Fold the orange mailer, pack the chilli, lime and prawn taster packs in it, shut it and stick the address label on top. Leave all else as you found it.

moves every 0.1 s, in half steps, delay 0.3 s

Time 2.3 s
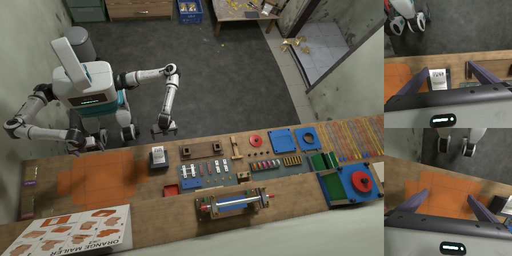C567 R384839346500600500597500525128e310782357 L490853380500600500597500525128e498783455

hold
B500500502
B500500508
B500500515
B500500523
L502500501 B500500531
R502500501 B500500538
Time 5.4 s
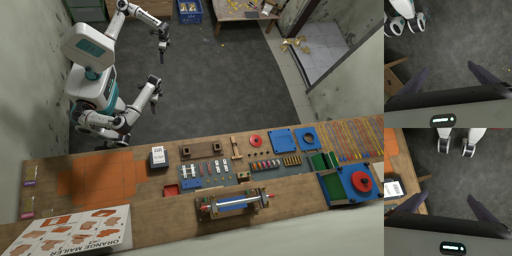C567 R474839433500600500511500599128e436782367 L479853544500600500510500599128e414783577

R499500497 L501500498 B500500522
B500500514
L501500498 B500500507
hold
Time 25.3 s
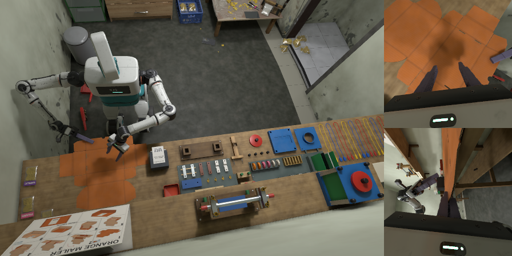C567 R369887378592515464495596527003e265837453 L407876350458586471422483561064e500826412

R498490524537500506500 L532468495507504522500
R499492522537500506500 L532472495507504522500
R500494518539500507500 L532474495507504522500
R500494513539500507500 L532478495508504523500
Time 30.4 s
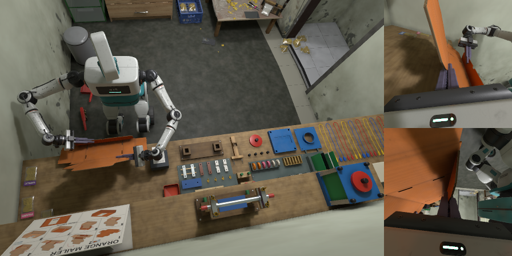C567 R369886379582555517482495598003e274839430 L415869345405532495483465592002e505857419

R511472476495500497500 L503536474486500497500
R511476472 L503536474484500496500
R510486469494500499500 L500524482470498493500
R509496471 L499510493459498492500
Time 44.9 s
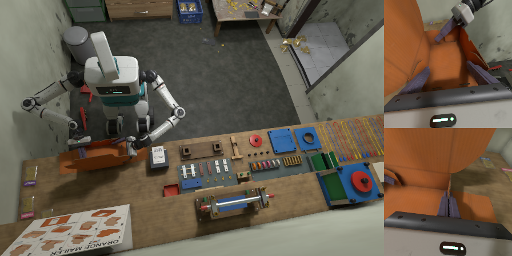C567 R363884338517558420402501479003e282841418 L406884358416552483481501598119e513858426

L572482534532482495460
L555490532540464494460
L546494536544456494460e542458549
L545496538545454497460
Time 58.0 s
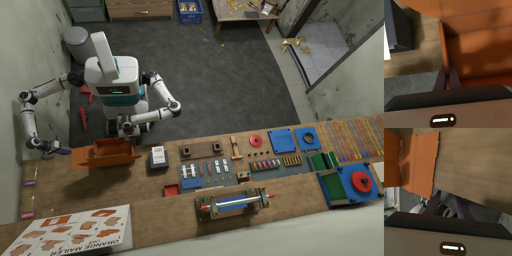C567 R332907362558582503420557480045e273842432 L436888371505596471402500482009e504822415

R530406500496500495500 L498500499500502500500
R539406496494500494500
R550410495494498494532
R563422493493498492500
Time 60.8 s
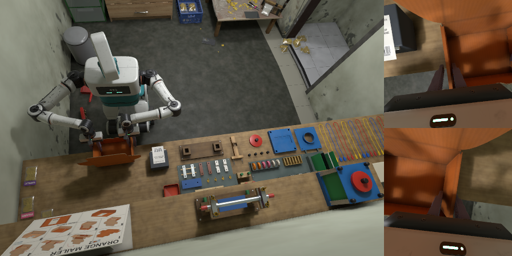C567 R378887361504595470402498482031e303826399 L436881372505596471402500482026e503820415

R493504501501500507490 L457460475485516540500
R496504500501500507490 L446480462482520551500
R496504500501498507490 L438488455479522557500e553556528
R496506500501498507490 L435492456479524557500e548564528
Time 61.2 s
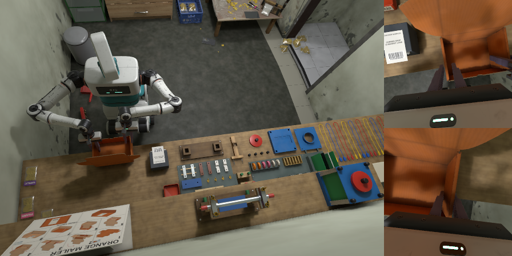C567 R377887361504596471402498482025e302826400 L431863371493594467402488487026e504813417

R496504503501500507490 L434492458479522557500e536576522
R499504502499500506491 L431496456483514557500
R499504502499498506492 L426500456490504556500
R497504501 L418502454504490556500
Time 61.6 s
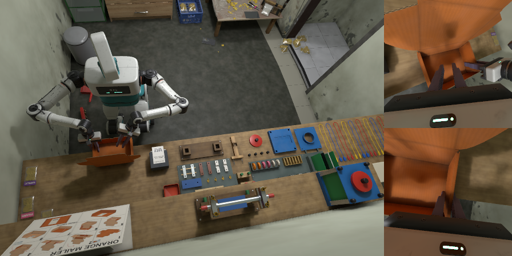C567 R376887361504596471402498482017e302826400 L417861362451577459414449508021e515824423

R497504501502500505500 L411506455513480557500
L405508456517476557500
L408512460518478555500
L420528466516480547500
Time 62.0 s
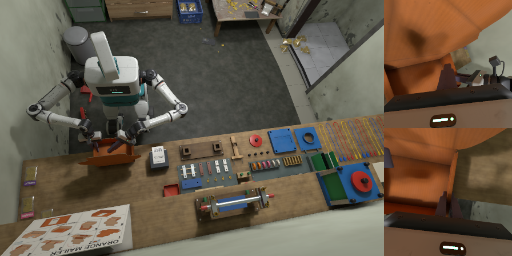C567 R376887361503595470402497482010e302826400 L400860352425548455443419509000e514840422

L441540475514484537500
L466530487508492523500
hold
L498502499500498500500
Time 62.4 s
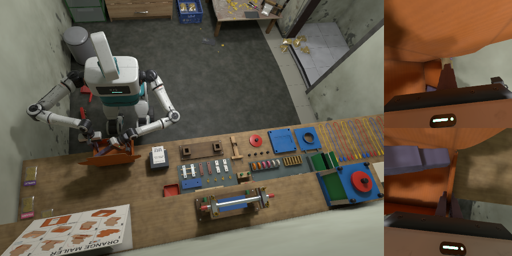C567 R376887361503595470402498482010e302826400 L381866343418523447480403489000e499863418

hold
hold
hold
hold
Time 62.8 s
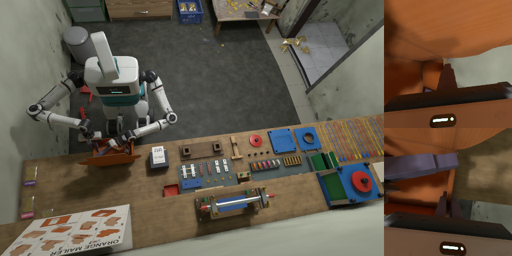C567 R376887361503595470402497482010e302826400 L380867342418521446483402488000e498866418

hold
L498502499
hold
L500502500
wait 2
R497504501 L500514500502500496500e503494499
R497506501 L500530500503500495500e501494498
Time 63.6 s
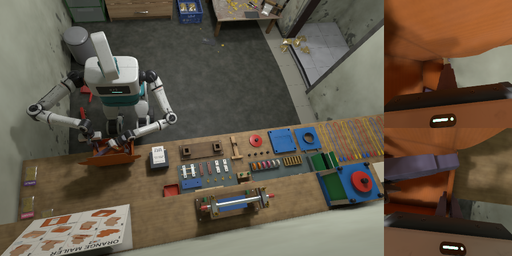C567 R376887361503595470402497482010e302826400 L379867342418521446483402488000e497866418

R497508501 L500536500504500493500
R497510501 L500546500507500490500
L500554500510500490500
R497508501502500505503 L500562500510500490500
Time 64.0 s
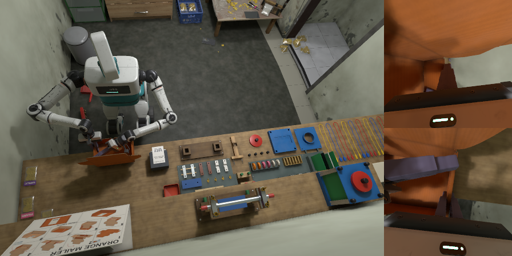C567 R376887361503595470402497482010e302826400 L379868343419521446482402489000e497865418

L500568500511500488500
L500572500512500486500
hold
R500502496501498503497
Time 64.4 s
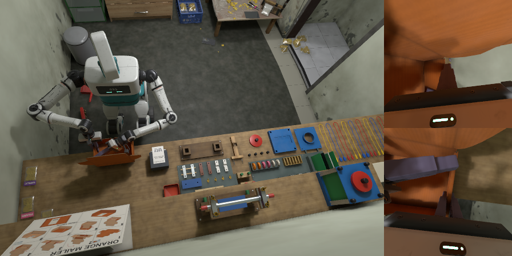C567 R376887361503595470402497482010e302826400 L379869343418521446482402489000e497865418

hold
R500502496500500500509
hold
L500570500
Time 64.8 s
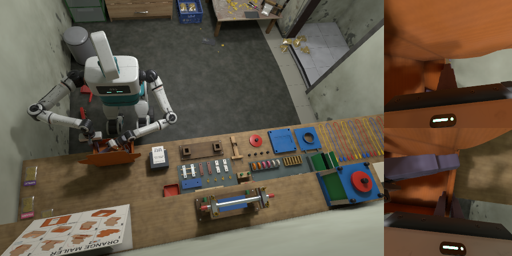C567 R376888362501596470402495482013e303826400 L379869343418521446482402490000e497866418

hold
hold
hold
hold
R501502498502502496494 L500546500511500488500
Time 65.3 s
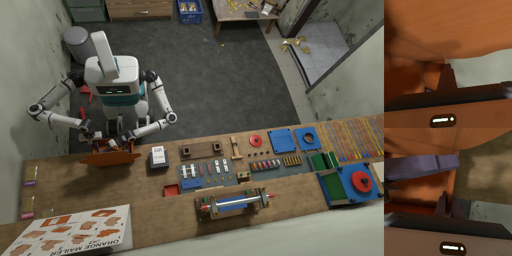C567 R376888361501595470402495482013e303826400 L379869343418520446482402490000e497866418

R504502500502504492494 L500520500509502491500
R502502501501504494488 L499496502506502497500e505478491
R500502500501500498500 L504472505503502499526
R500502500 L530450516507496488500
R500502496 L558444527512494470500
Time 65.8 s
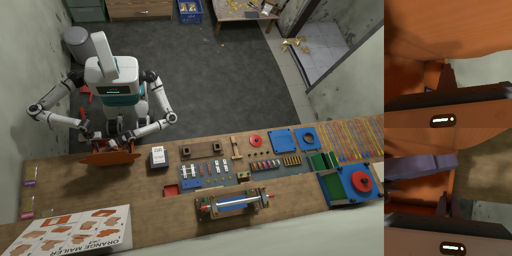C567 R377888362505596471401500484009e301827400 L379869343418522447482402488000e498865418

R505502469500502500500 L570458531503506456500
R511502438500506500500 L571474529492520448500
R511502424e538494480 L573482530488528446500
R509502423500504500500 L573482532486532445500
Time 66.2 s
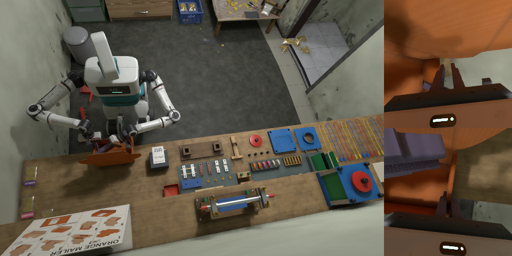C567 R377888360505596471401500483009e301827400 L388859347423535447468407484026e503856417

R509504423500506500500 L573480532486532445500
R511504424500506500500 L574480531486530445500
R511504424499506502500 L575480529485530444500
R510504430499506502517 L574480526485530444510
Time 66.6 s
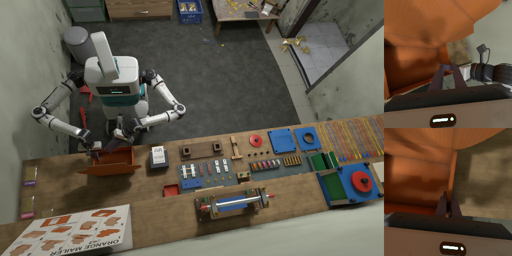C567 R379888344504596471401500487009e308827397 L404854354433561457432427503026e510838419

R507504458 L575480524486530445500
L575478522486528445500
R498502499500500500500 L575476520486528445500
R500500500 L575476520486528445500
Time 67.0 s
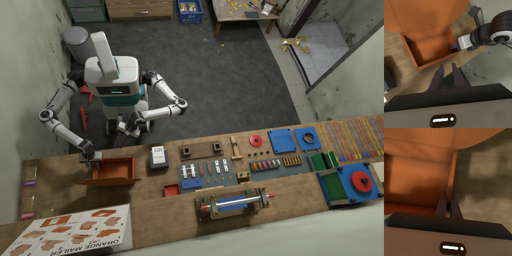C567 R382888328502596471400500491009e320827392 L423849361457582462411467531026e512822421

L576476518486528445500e499452515
L576474516485530444500
L575472517485530444500
R500494500 L576474518486528445500
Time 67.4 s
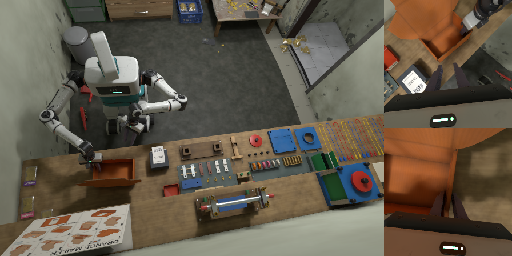C567 R382888328502596471400500491026e320827392 L440843366485590459415510551036e512812424

R500456504 L576474518486528445500e516462538
R501418507 L571476515486526450500e519456549
R502402510 L544482512492516468500e513474532
R498404512500498500540 Le502492508
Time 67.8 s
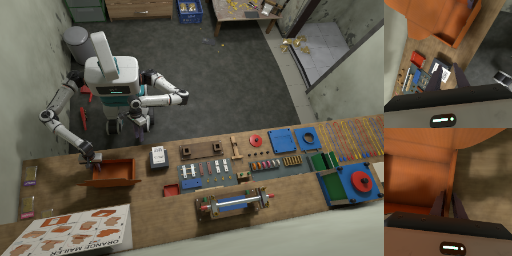C567 R382887328502596471400499491026e320827392 L454838369509586450437544564036e513807428

R479420523496494498540
R458440536493490496540 L498502499
R440466549488484496540
R431486556487480495532
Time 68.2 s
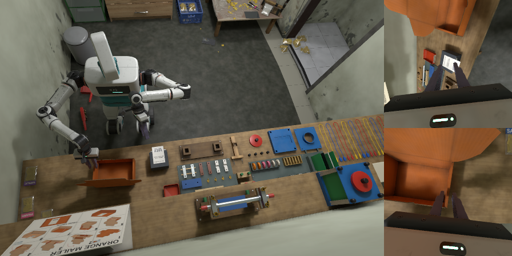C567 R381866331503595470401500490026e321818393 L462835371520581444453558567036e516801434

R426496558487480495500
R426498558487480495500
R428498559488478493500
R427498561488478493500
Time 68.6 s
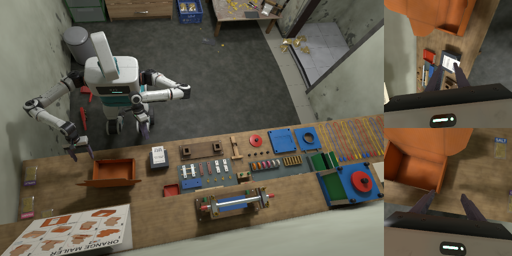C567 R368859342511592462403502477085e301817402 L462835371520581445453558567036e516801434

R425496560487478495500
R425496560488480496500
R426498558488480496500
R426496558487478495500
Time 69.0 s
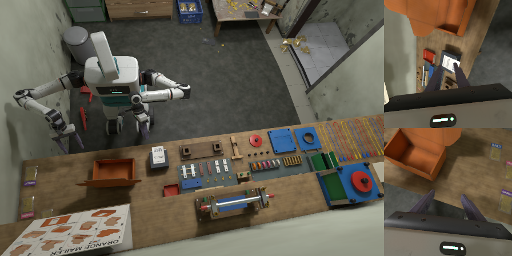C567 R349857356523585453409502460085e275826427 L462835371520581445453557567036e516801434

R426494558487478495500
R431496554487482495500
R457498534493488496500
R487500511498496499500
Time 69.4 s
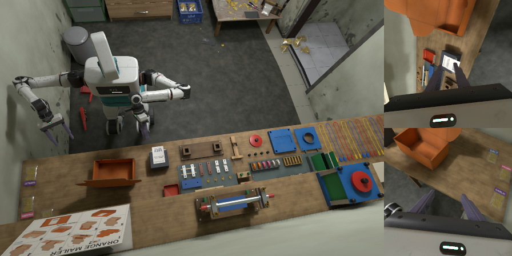C567 R335857368533580449415501447085e266831449 L462835371520581445453557567036e516801434

hold
hold
hold
B500500503
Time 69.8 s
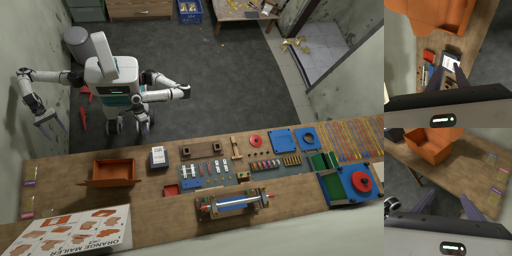C567 R327856374538576448419500441085e264834467 L462835371520581445453557567036e516801434

B500500509
B500500515
B500500521
B500500527
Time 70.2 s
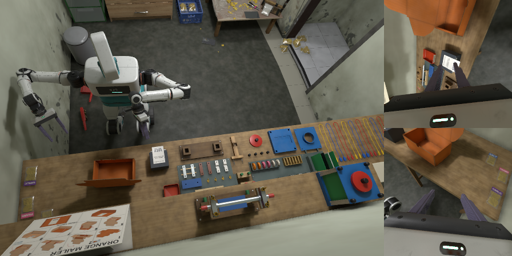C567 R328856373538576448420500441085e264834467 L463835371520581445452558567036e516801435

L502500501 B500500533
B500500539
B500500544
B500500549
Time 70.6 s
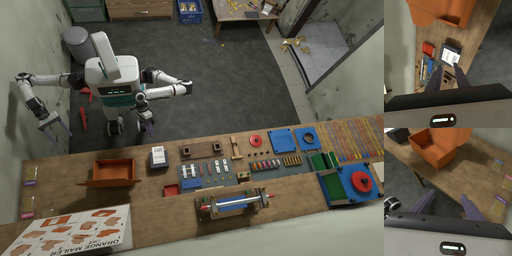C567 R336856368542577451424500435085e266834458 L471835376524581446448558563036e519801442

R503500499 B500500553
L502500501 B500500558
B500500563
B500500567
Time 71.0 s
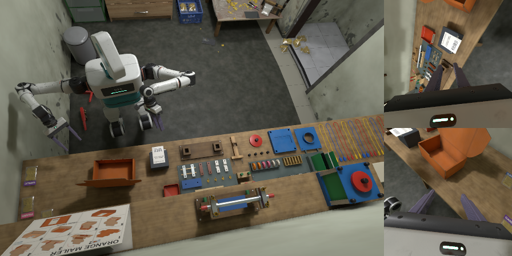C567 R354856360548577457434500425085e271834440 L486835387532581450439558555036e524801458

B500500570
B500500573
B500500576
R500500500500498500500 B500500578
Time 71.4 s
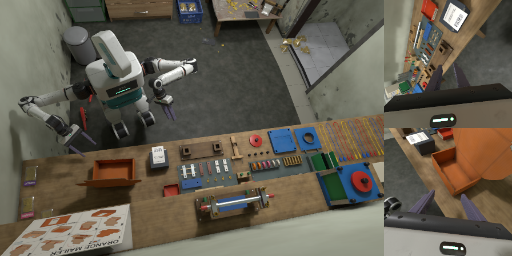C567 R380856353556577468450500413085e282834416 L504835406541581458430558542036e527801483

B500500580
B500500581
B500500582
B500500583
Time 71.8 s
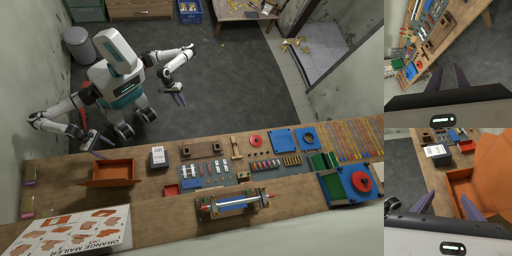C567 R416856352562577485476500403085e308834384 L521835437551581470421558521036e522801520

B500500583
B500500583
B500500582
B500500580
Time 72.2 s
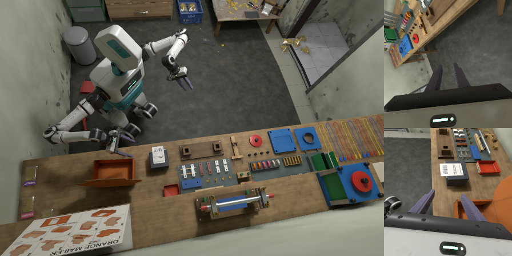C567 R449856361564577501502500400085e337834363 L529835469557581484418557501036e509801550

B500500578
B500500577
B500500574
B500500571
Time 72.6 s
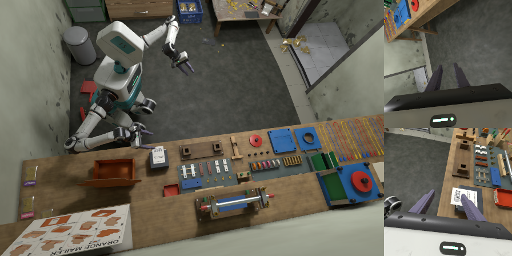C567 R475856374562577515524500403085e361834353 L530835498559581497420557483036e495801569

B500500567
B500500563
B500500559
B500500555
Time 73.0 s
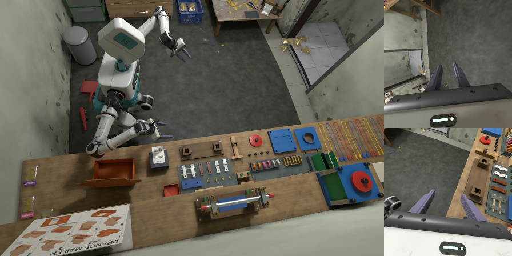C567 R498856394557577529545500411085e392834348 L523835527558581510426557465036e473801589

B500500550
B500500545
B500500540
R499500497 L501500498 B500500534
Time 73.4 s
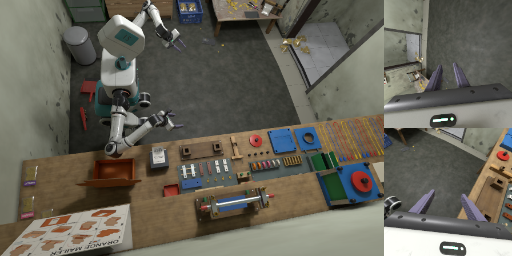C567 R514856415551577539562500421085e423834349 L513835550555581521434557451036e448801602

R499500497500502500500 B500500528
B500500522
B500500517
R498500499e498506499 L501500498 B500500511
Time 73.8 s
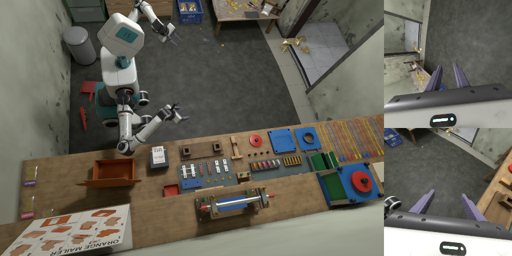C567 R521856426547577544569500428085e435834352 L506835561553581527440557445036e438801606

Re498506499
B503500498
B509500493
B516500489
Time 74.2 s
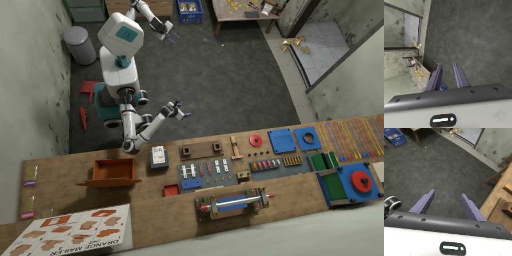C567 R523856432545577546572500430085e442834354 L503835565551581529442557442036e431801607

B522499484
B528499479
B535499475
B541499471
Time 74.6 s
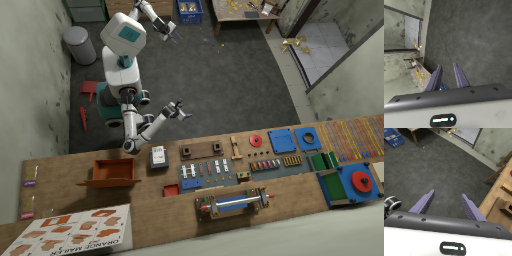C567 R526856430546577545570500429085e443834354 L509835564552581528441558444036e437801608

B546499467
R501500498 L501500498 B550499463
B555498460
B559497457
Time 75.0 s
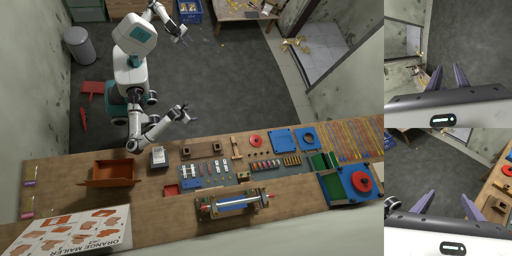C567 R537856424550577541564500423085e447834355 L531835558554581523436558449036e461801608

L503500499 B563497455
B565497453
B568497451
B569497450
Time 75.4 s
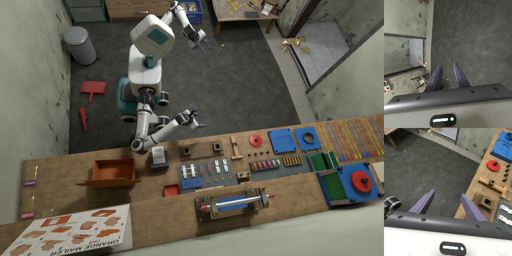C567 R553856412554577534553500415085e455834355 L564835546557581516430557457036e499801605

B570497449
R498500499 B571497448
B571497448
B570497450
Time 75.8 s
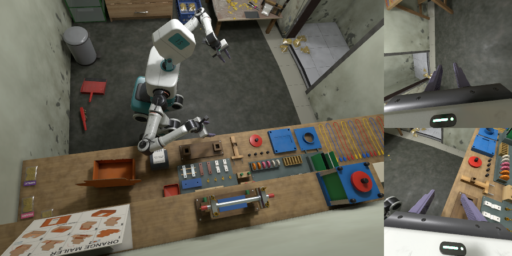C567 R570856396559577525540500408085e464834355 L602835527558581508424557468036e546801595

B568496451
B566496452
B563497454
B560498456
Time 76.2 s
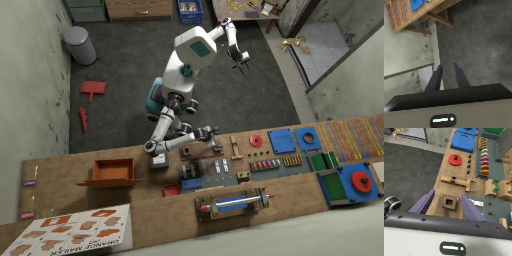C567 R586856374562577515523500403085e476834352 L641835497559581497420557482036e603801571

B556498459
B552498462
R500500500 B547499466
B542499470
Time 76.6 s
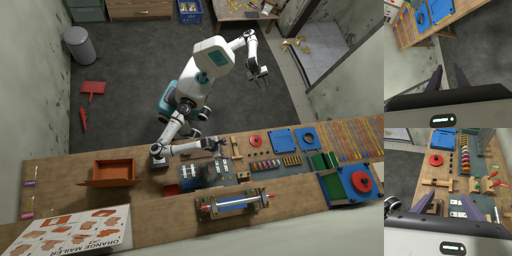C567 R594856357564577507511500401085e481834349 L664835473558581490418557492036e631801553

L499500502 B537499474
R500500500 B531499478
B524500482
R501500503 B517500487
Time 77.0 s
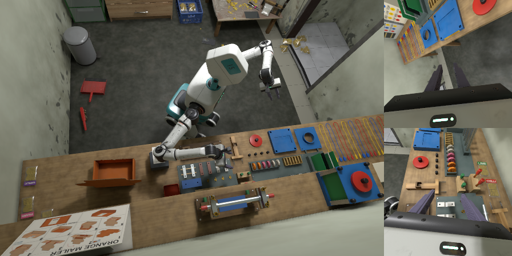C567 R600856341564577500500500400085e488834345 L682835448556581484418557501036e663801529

B511500492
L499500502
hold
L499498502
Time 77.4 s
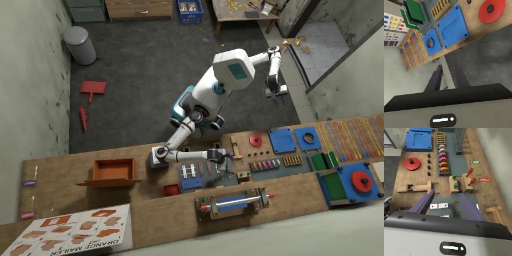C567 R602856335564577497496500400085e491834344 L689835438556581481418557505036e673801520

hold
hold
hold
R496514461500500491505
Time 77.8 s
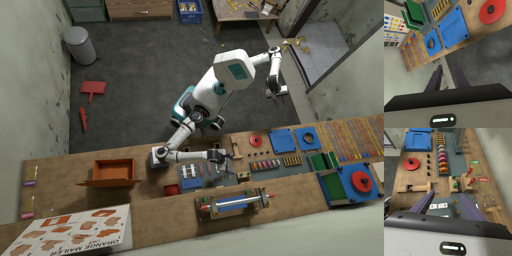C567 R602856335564577497496500400085e491834344 L689835439556581481418557505036e673801520

R494530422500500482500
R491536407500498479500
R493534408497498480500
R495534409498500478500
R499534409500500479500
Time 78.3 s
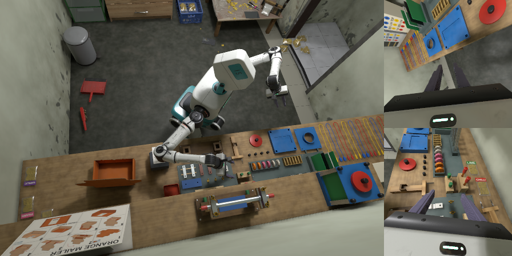C567 R602859327569572497496501400085e487835347 L689835439556581481418558505036e673801520

R514532410497500485500
R532530415496502491500
R551528425496502503500
R566522436498502512500
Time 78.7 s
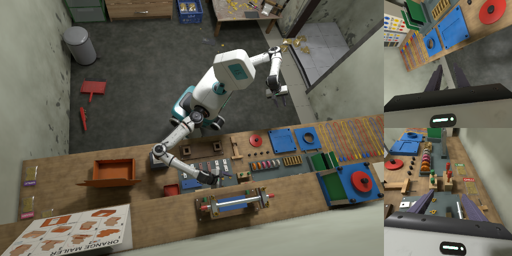C567 R601868303580559498497501400090e487836347 L689835438556581481418558505036e673801520

R578518444498504517500
R582516449498504517500
R584514450498504517500e609484457 Le500500500
R579514454497504514500e607480466
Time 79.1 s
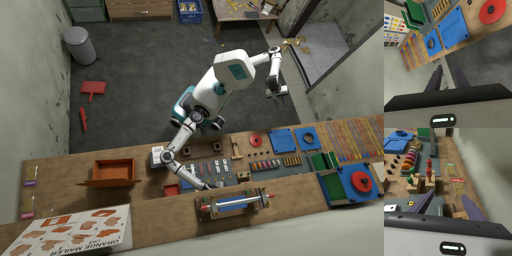C567 R613874287579562497496499400090e504834335 L689835438556581481418558505036e673801520

R549506472497502510500
R518502492
hold
R501498503
